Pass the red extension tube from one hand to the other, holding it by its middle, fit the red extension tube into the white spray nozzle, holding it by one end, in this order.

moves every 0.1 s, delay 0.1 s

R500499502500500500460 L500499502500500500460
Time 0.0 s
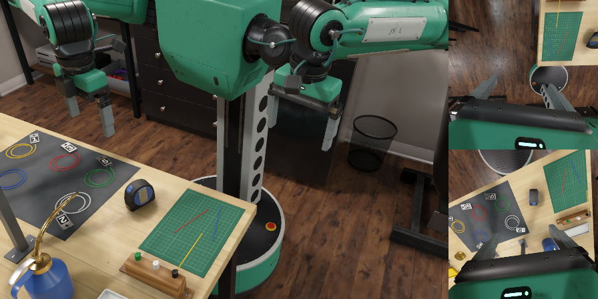C537 R436615421501600500580500441110e383565499 L542608404500600501420500560110e624563446

R501500504501503500460 L495502502500500500460
R504502508502507500460 L487506502500501500460
R508504512503511500460 L476512503500502500460
R511505516504515499460 L468517503500502500465
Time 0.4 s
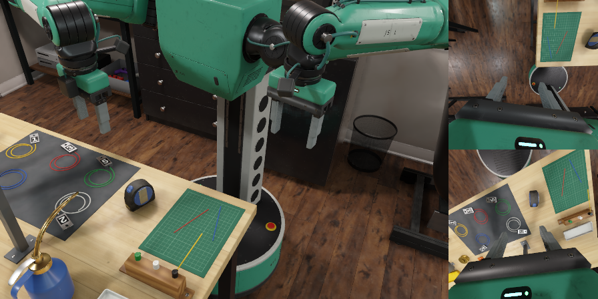C537 R437616423501600503575501434049e383565498 L537611405500600501421499561048e621560443

R513505518505518499479 L464520503499502500500
R513505519506519498500 L463521504
R515506519506519498500 L464523504500502501500
R514506518505519498500 L465523504500503501500
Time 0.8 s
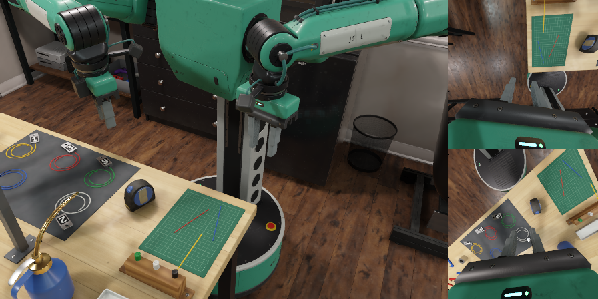C537 R444619431505599511552507415028e383565498 L520621406501600501422500563034e609549435

R515506518505519497500 L466524503
R514506518505519497500 L466525503499502501500
R514506518505518497500e497501502 L466526503500502501500
R514506517504518496500e496500503 L468527503500502501500
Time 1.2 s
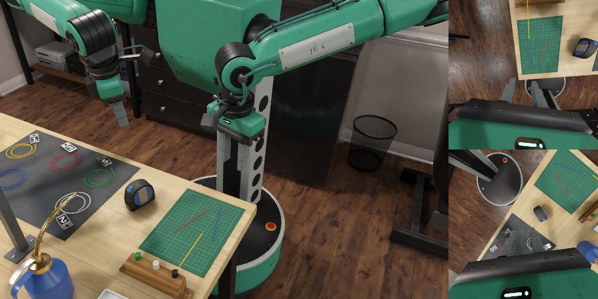C537 R450622438513598515527511404028e382566499 L507632407501600501424500565034e592542427

R515506517504519496500 L470529503499502501500
R515505517504519496500 L471530503499503501500
R515505516503519495500 L473531503
R515506516503518495500 L475533502500502501500e468516475
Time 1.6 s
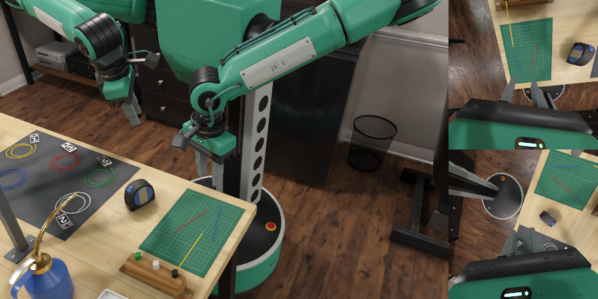C537 R456624443522596516504515401028e379566502 L497644408501600501426500567034e575541419

R515506516503518495500 L479535502500502501500e473523475
R515505516503519495500 L483537501499502501500e472521478
R514505515502517495500 L487535501499502501500
R511504513501514496500 L491530502e480516486
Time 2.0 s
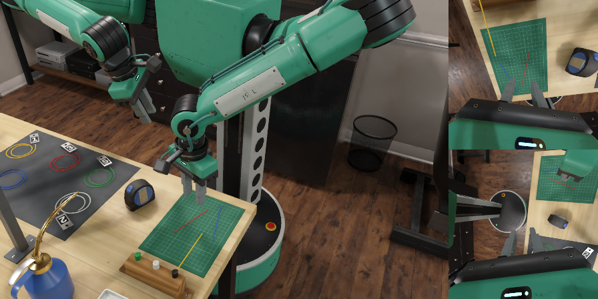C537 R462627449532594512479520404028e376566505 L489659409501600500428500570034e564548410

R508503510501511497500 L495523502e491519488
R506501507501508497500 L498516501500501500500e497520489
R504500504501505498500 L500509501e500513493
L500503501
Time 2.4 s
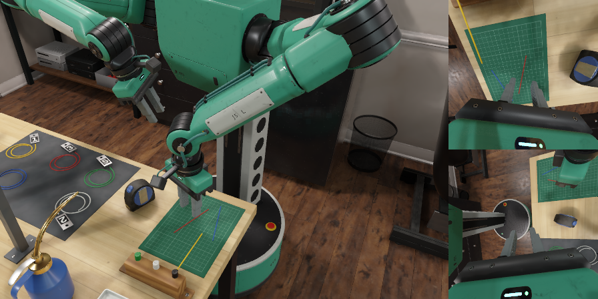C537 R465628452537592509468522408028e374567507 L488667409500600501429500571034e561555406

hold
R499499502
hold
hold
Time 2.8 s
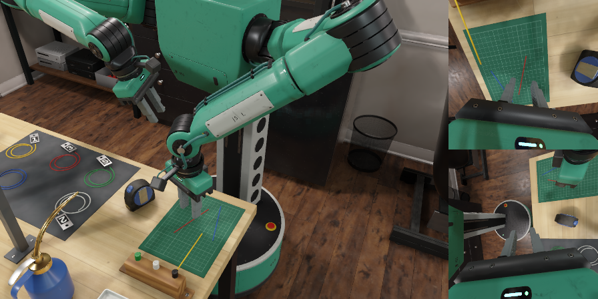C537 R465628452538592509468522408028e374567507 L488667409500600500429500571034e561555406

hold
R500499503 L500498502
hold
R500498502499500500500
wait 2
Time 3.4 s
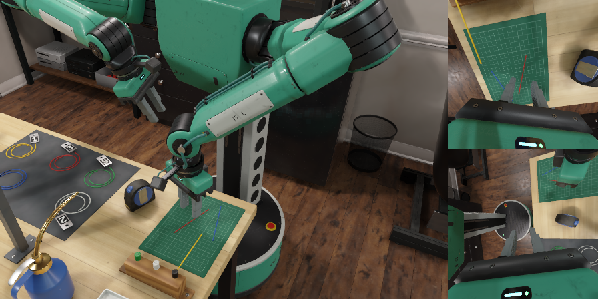C537 R465628452537592509468522408028e374566507 L488667409500600500429500570034e562555406

L501503501499500500480
L501507501
L501512501
L501514501
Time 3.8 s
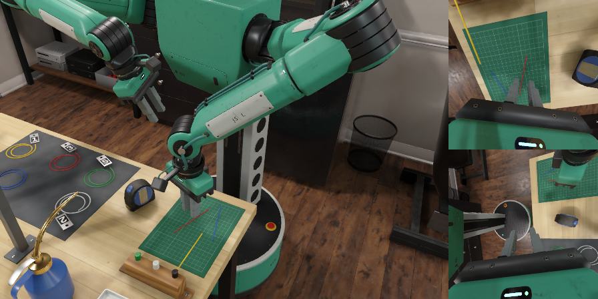C537 R465628452537592509468522408028e374566507 L488670409500600500429500570014e560556406

L501514501
L500511501
L500507501
L500504501
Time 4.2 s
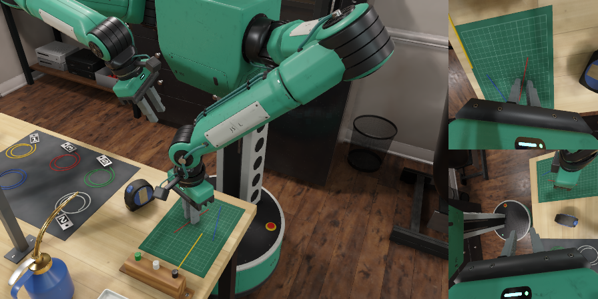C537 R465628452537592509468522408028e374566507 L489675409500600500429500571014e558558404

hold
L500501501500500500486
R499500501
hold
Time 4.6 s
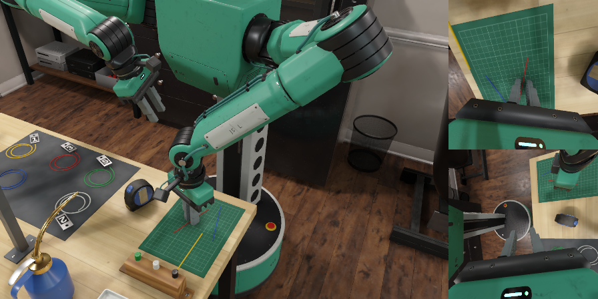C537 R465628452537592509468522408028e374566507 L489675409500600500429500571001e558559404

hold
hold
hold
R503501499500504499500 L501495501500500501500
R506503496501509498500 L501488501501499501500
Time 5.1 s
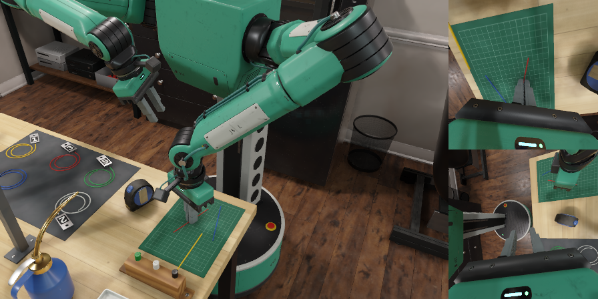C537 R465628452538592508466522408028e374567507 L489675409500600500429500571001e559559404

R509505493501513496500 L500480501502497503500
R511506491500516495500e501501498 L500476501504494505500
R512507490500518495500e502499498 L500476501506492507500
R512507489500518495500e502499498 L500479501506491508500
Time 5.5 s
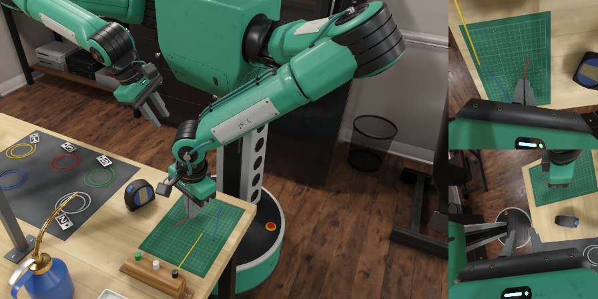C537 R470631447545589500449526418028e374566506 L489666409493600506424491565001e569558407

R511507489500518494500 L501483501506491508500
R511507489499518494500 L500486501506491509500
R511507489499519495500 L500488500506491509500
R511507488498519495500 L500488500506490509500
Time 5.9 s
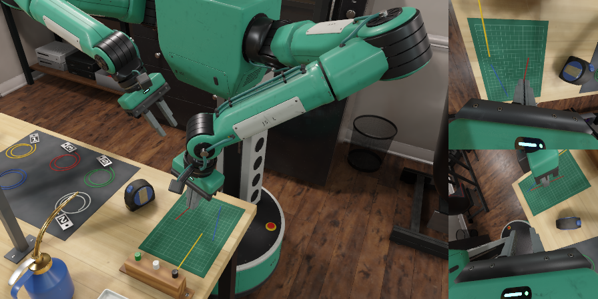C537 R474634442550586487431530434028e376565505 L489660408480597513418476553001e581562409

R511506489498518495500 L500489500506490510500
R510506489498518495500 L500490500505491510500
R510506488498519496500 L500491500504491510500
R510507488497519496500e526470495 L500491500504491510500
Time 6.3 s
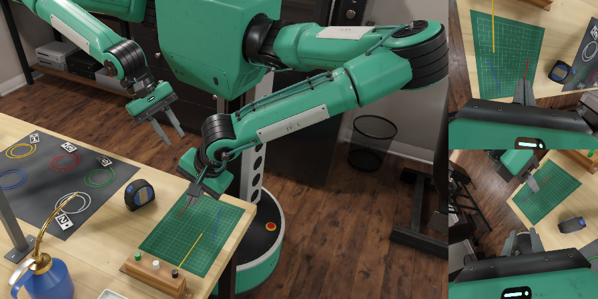C537 R478637437551582474420534451028e381558504 L489657408466593516416462540001e592568413

R510506488496518496500e536462495 L500491499504490510500
R509505488496518496500 L500492498503490510500
R507504489497517496500e551458496 L500493499503492510500
R506505492498515497500e532481494 L500494500502493509500
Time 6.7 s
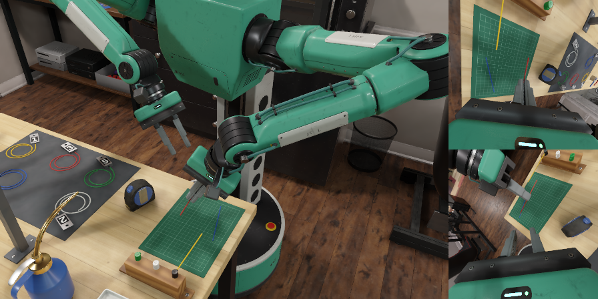C537 R483640431545578456411537474028e400540502 L489654407449585516419447525001e602575416

R506506493498514497500e502513488 L499494500502493508500
R506507491497516496500e482539482 L498494499502493507500
R506506488496519496500e480548480 L499495499501494506500
R508506488495519496500e489545480 L500497500500496505500
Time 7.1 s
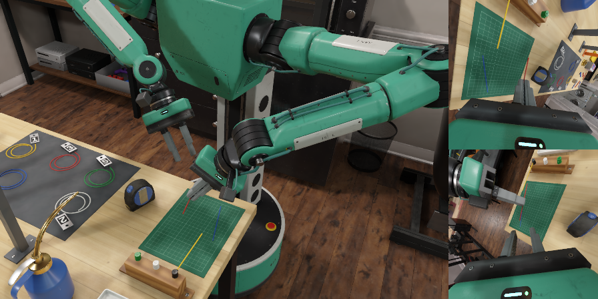C537 R485643427538574444409541493028e396552496 L488652406439579512423438515001e608580420

R509505489495518497500e499536481 L502497501500497503500
R507504492496515497500e504528484
R505503494497512498500e506520488
R502502496497509499500e507513491
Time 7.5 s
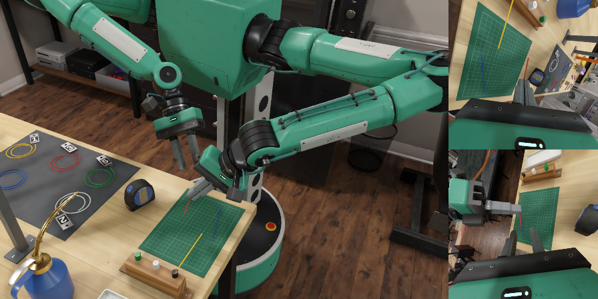C537 R488645423528570434411544510028e397563489 L489651406437577511424436513001e610582421

R501501498498506499500
R501500500
hold
hold
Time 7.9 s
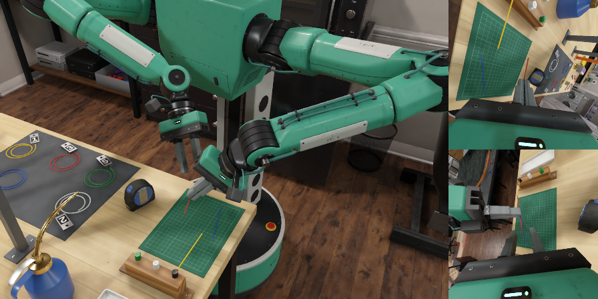C537 R489646421524568431412546515028e398566488 L489651406437577511424436513001e610582421

R502504496500500500487
R505509491
R507513487499500501500
R507513487
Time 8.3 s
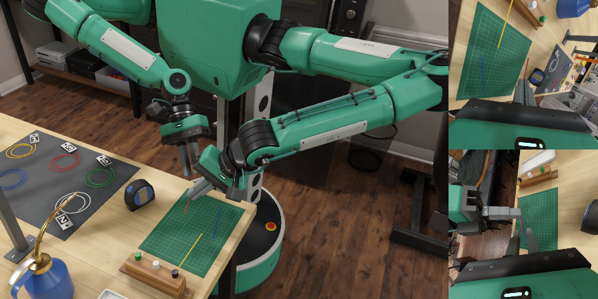C537 R490649419524568431412546515015e400569485 L489651406437577511424436513001e610582421

R505510491499500500500e509509493
R502505495
R501501499
hold
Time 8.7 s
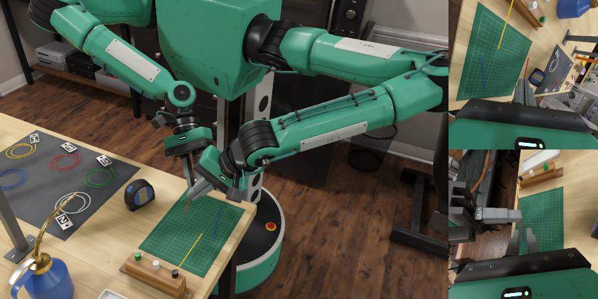C537 R492653414523568430412545515015e403572483 L489651406437577511424436513001e610582421

R500499501
R500499501500500500485
hold
hold
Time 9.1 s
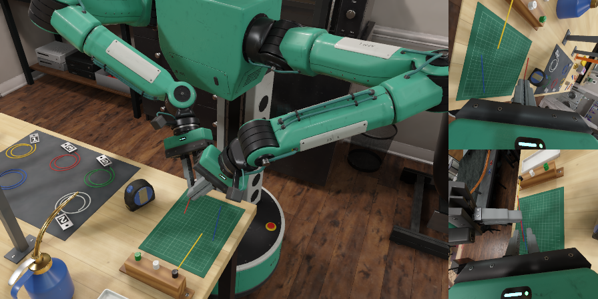C537 R492653414523568430412545515003e403572483 L489651406437577511424436513001e610582421

hold
hold
hold
L499499501500500500519
hold
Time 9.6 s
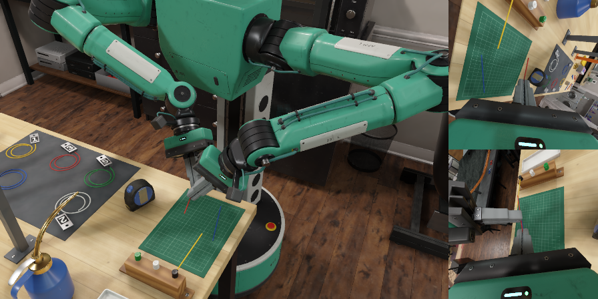C537 R492653414523568430412545515001e403572483 L489651406437577511424436513020e610582421

hold
L500499502
L505494501
L514485499
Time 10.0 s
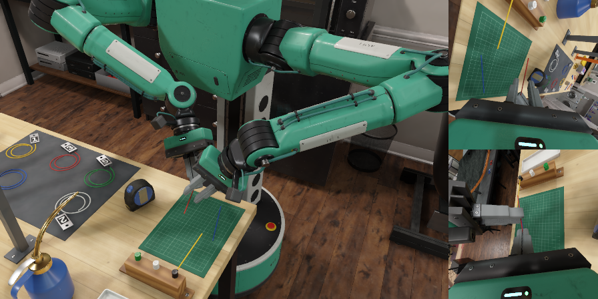C537 R492653414523568430412545515001e403572483 L489651406437577511424436513020e610583421

R499501499500501501500 L525477497
R499504493500504503500 L534474495
R498508486501507505500 L541476492
R496511479502509507500e529500489 L544480490
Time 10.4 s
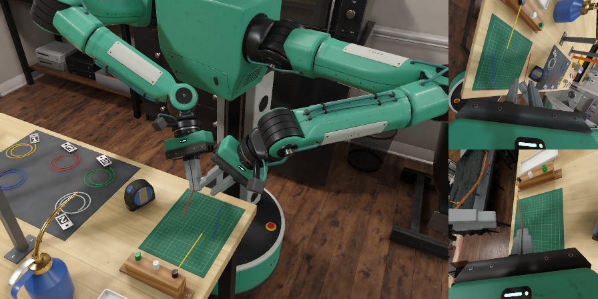C537 R491655410515570430411541521001e407572481 L504640402437577511425436513020e622599432

R494514476502511509500e529508488 L542486490e514544526
R494515475502512509500e523525486 L536491491e510531520
R493516477503511508500e515536488 L528495493e506521515
R492515479503509506500e511536490 L520497495e504514510
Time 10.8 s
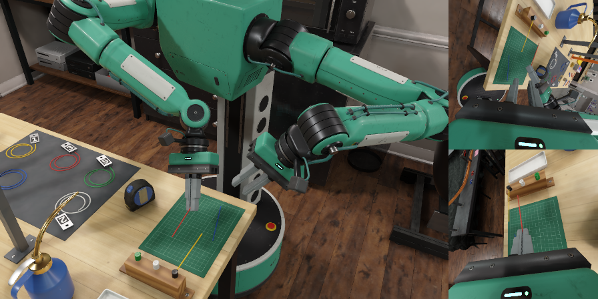C537 R489661400497573432411530535001e416580476 L517637398437577511425436513020e627615441

R494511483501505504500e506531494 L512499497
R495506487500503502500e502523497
R495502491e500513499 L501499501
R497499494
